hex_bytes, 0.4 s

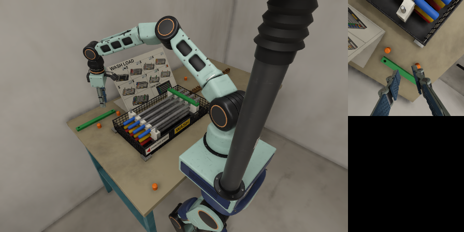R -381 596 814, -11 99 5, 11 6 -99, 32. Base. Camera 752, -1 65 76, 100 1 0

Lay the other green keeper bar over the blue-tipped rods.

5D27259E7819778464C42800800800
